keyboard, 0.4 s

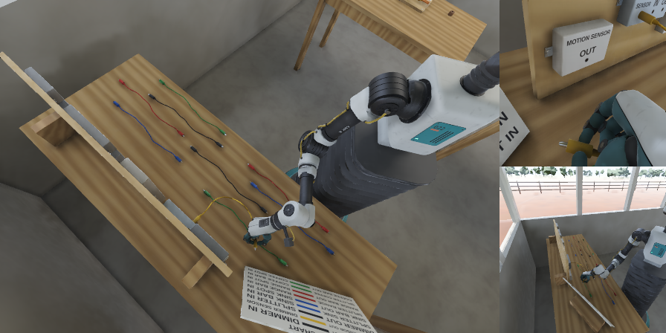R 123 957 73, -7 89 -46, -99 0 14, 3, tips 18 33 107, 19 56 109, 6 45 63, -10 42 56, -22 41 51. Base. Camera 1009, 10 92 38, 99 -11 0

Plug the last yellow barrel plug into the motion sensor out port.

> a49 r16 w46 i3 e14 l1 x3 index 1 -1 -1 ring 0 1 -1
